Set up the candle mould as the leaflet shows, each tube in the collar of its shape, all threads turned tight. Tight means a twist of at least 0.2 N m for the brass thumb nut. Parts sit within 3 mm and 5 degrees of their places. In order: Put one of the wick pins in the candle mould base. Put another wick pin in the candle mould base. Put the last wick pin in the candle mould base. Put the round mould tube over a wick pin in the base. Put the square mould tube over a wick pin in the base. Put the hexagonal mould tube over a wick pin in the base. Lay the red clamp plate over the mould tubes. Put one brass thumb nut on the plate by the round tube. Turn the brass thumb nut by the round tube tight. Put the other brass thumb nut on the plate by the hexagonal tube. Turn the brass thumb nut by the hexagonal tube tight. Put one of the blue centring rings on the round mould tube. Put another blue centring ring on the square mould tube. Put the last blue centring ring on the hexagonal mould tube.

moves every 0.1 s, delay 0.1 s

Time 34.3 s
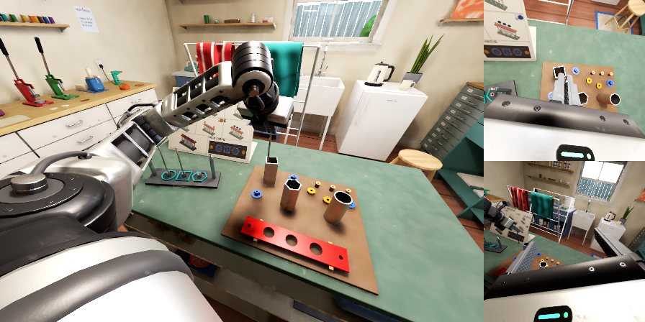C538 R584501270501507600592460502110e607555178 L516553354532576556587500450004e439545339 E541538

L448496512500494500500
L448497513500493500500
L449498514500493500500
L450499515500493501500
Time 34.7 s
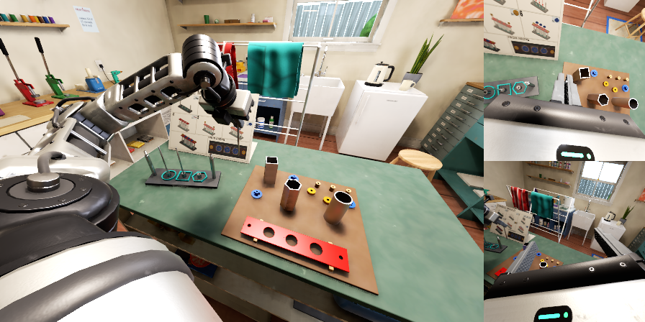C538 R584501270501507600592460502110e607555178 L496551360528576559591500458004e415538330 E541538

L450502515500494501500
L450506515500494500500
L453514514500493500500
L457523513500493500500e483480463
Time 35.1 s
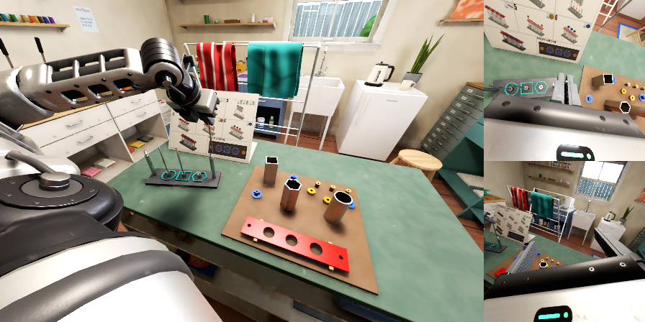C538 R584501270501507600592460502110e607555178 L474552367521576561594500467004e395523310 E541538

L466533510500494500500e490489475
L475538507500494500500
L485538504500494500500
L492534502500495500500
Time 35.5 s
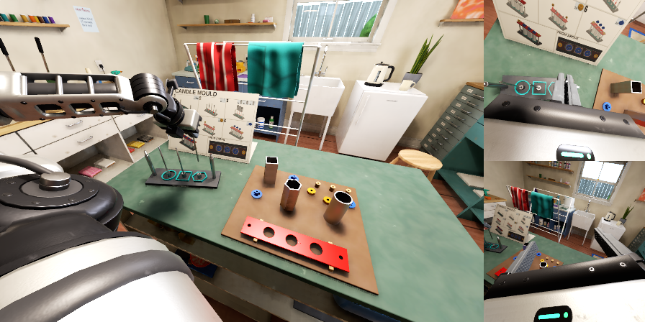C538 R584501270501507600592460502110e607554178 L458568372515577563597500477004e390517299 E541538

L497526500500497501500
L499518500500498501500
L501509500
hold
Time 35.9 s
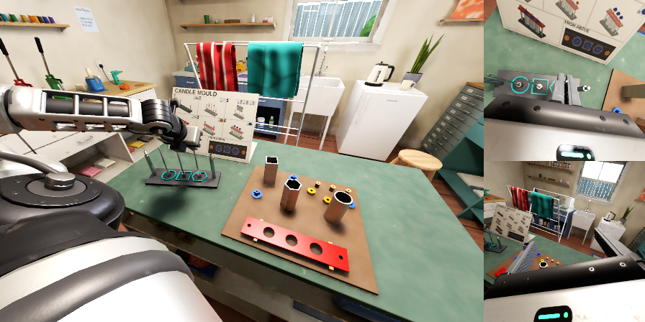C538 R584501270501507600592460502110e607554178 L456578372511577563598501482004e390517301 E541538

hold
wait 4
L500502500
L500505500
L500507499
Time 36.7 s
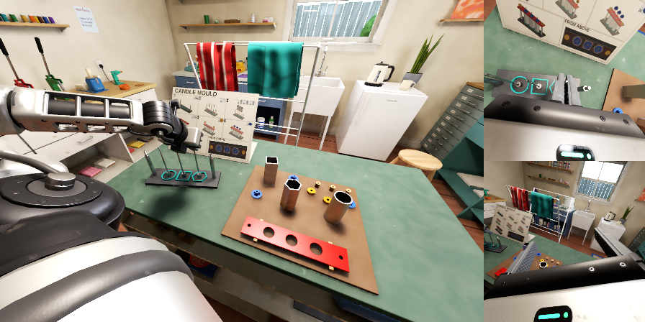C538 R584501270501507600592460502110e607554178 L457579372511576563598501482004e391518301 E541538

L500508499
L500508500
L500509500
L500510500
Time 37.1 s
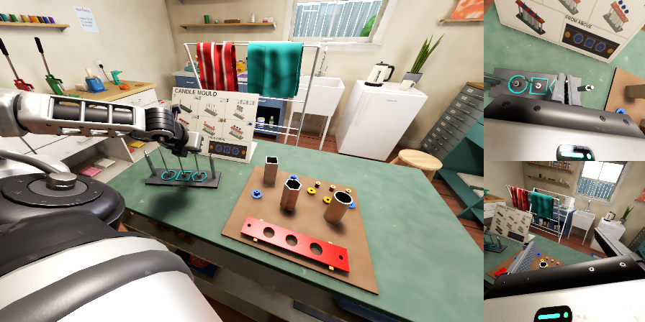C538 R584501270501507600592460502110e607554178 L456583372511576564598501482004e391518302 E541538

L500509500
L500505500
hold
hold
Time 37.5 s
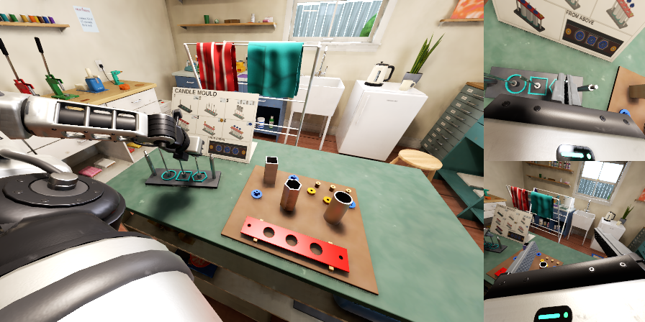C538 R584501270501507600592460502110e607554178 L456586372511576563598501482004e391519303 E541538

L500500500500500499514
hold
hold
hold
hold
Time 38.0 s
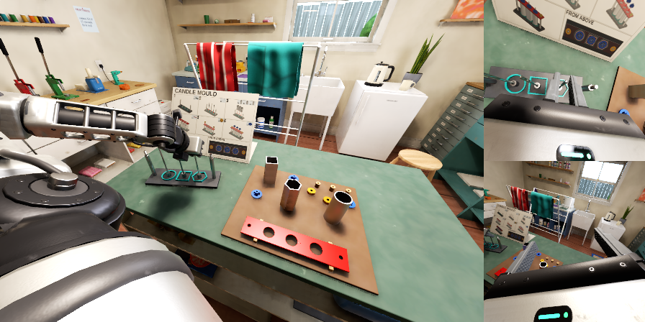C538 R584501270501507600592460502110e607554178 L456586372512576563598500482018e391519303 E541538

hold
L500487500
L501472499
L505461497
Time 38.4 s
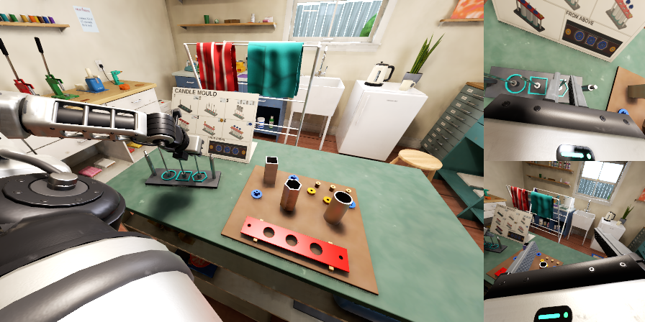C538 R584501270501507600592460502110e607554178 L456584372512576564598500482018e391518302 E541538

L512458495500501501540
L527472489500504501540
L543489483500508500540
L551501481500510500518
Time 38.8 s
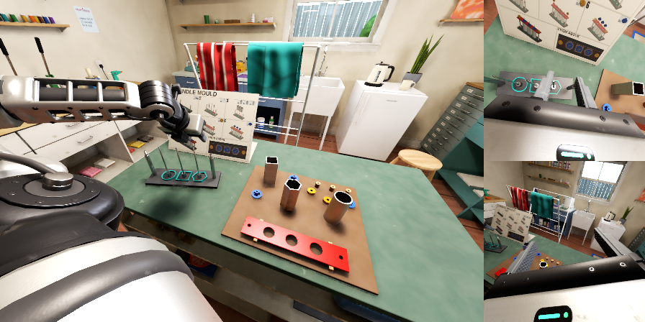C538 R584501270501507600591460502110e607554178 L463568369513576563598501479057e391518303 E541538

L552505480500510500500
L552506479499510500500
L552507479499510500500
L551507480500510500500
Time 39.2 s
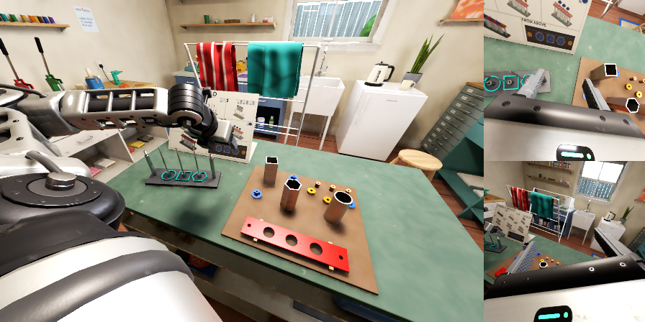C538 R584501270501507600592460502110e607554178 L482569361521577561594501466075e401530319 E541538

L551506480500510500500e546534532
L551506479500510500500e550530527
L552506479500510500500e552525523
L552506479500510500500
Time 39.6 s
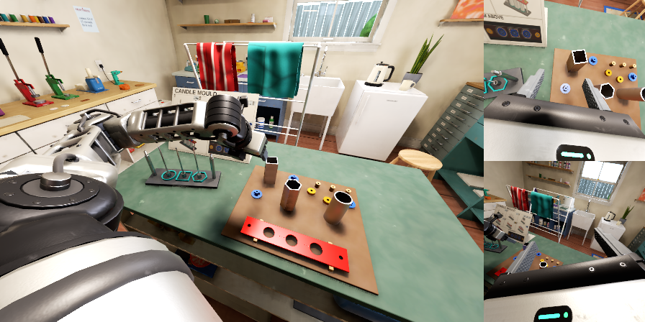C538 R584501270501507600592460502110e607555178 L508572350531577556587501451075e422546333 E541538

L551505479500510500500
L551506478500510500500
L551506478499510500500
L551506479499510499500
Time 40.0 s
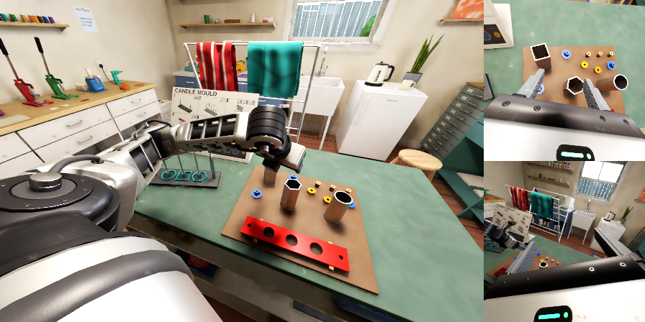C538 R584501270501507600592460502110e608554178 L531574340539577550578501438075e446554339 E541538

L550506479500510499500
L549505479500510500500
L547505480500509500500
L541506483500508499500
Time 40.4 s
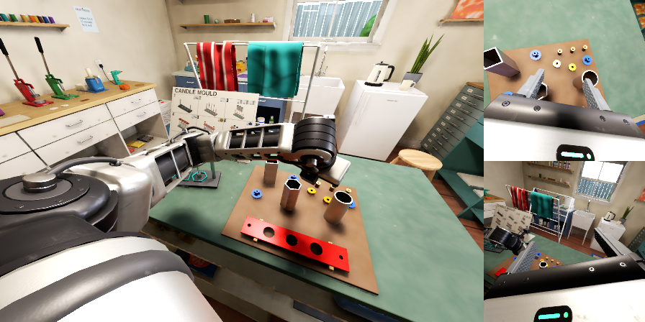C538 R584501270501507600592460502110e608554178 L550577331545578544569501428075e467558337 E541538

L532506486500507499500
L520508492500505500500
L509510496499503500500
L502508498
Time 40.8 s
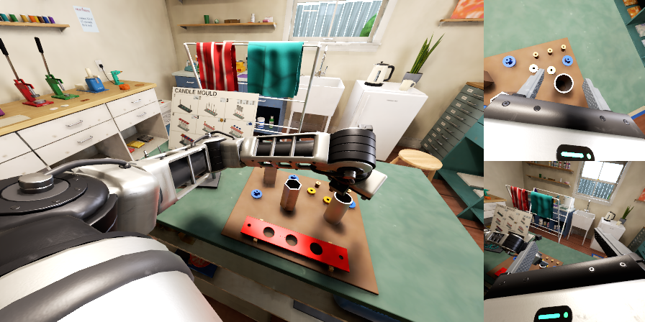C538 R584501270501507600592460502110e607554178 L567580324550578539560501420075e478559334 E541538

L500503500
hold
hold
hold
L500507500500501499500
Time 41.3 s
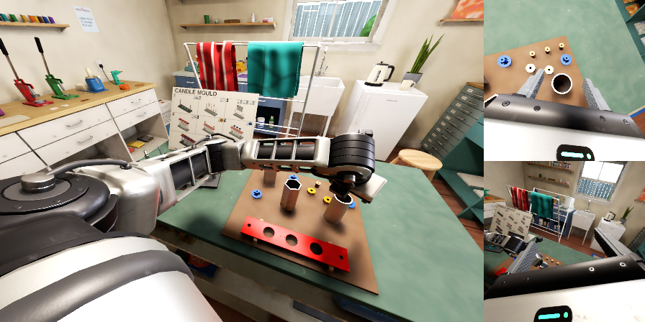C538 R584501270501507600592460502110e607554178 L568582323550578537560500420075e478560333 E541538

L500514500
L500515500
L500513500
L500511500
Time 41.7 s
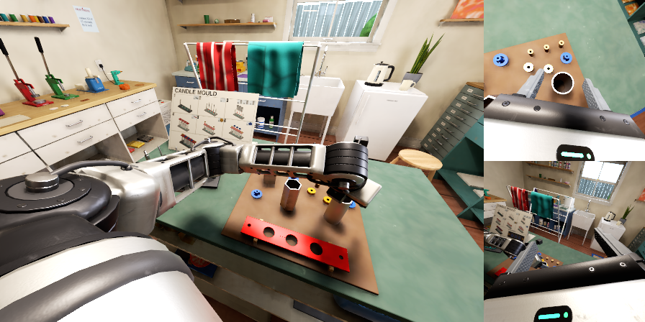C538 R584501270501507600592460502110e607554178 L568586323551578537559500419075e477562333 E541538

L500508500
L500504500
hold
hold
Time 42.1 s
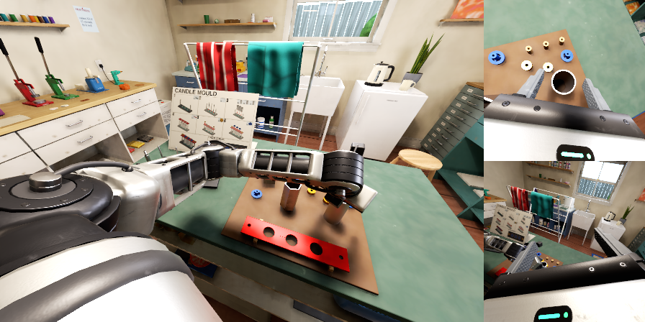C538 R584501270501507600592460502110e607554178 L568590323551578537559500419075e476564332 E541538

L500500501500500500460
L500500501500500500460
L500500500500500500460
L500500500500500500460
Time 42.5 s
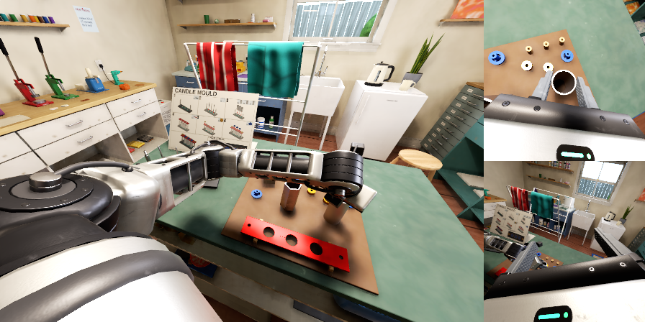C538 R584501270501507600592460502110e607554178 L568590324551578537559500419045e476564332 E541538

L500500500500500500490
L500500500500500500490
L500500500500500500490
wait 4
L499487500
L498472500
L494460501
L487454504
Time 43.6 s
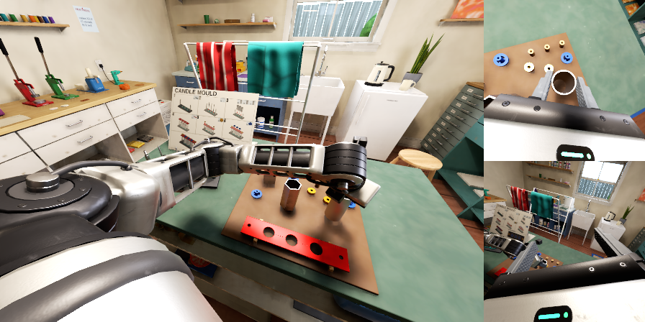C538 R584501270501507600592460502110e607554178 L567584324551578537559500419045e477561333 E541538

L476456509500496500500e490476511
L466462512500493500500
L458471514500491500500
L453479516501489500500e465480510
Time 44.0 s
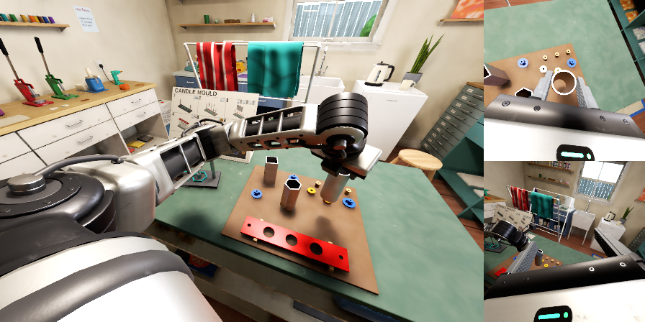C538 R584501270501507600592460502110e607554178 L557565327549577540563500422045e473552338 E541538

L450484517500488500500e460478508
L449486518500489500500e454479505
L449488518500489501500e454480501
L449489517500489501500
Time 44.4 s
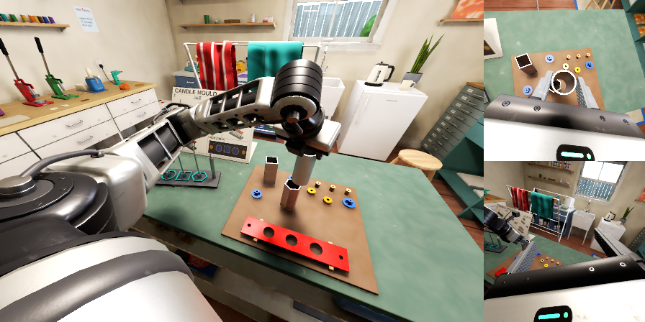C538 R584501270501507600591460502110e607554178 L536557335543577548575500434045e455543341 E541538

L449489517500489500500
L448490518500488500500
L448491518499488500500
L448492517500489500500
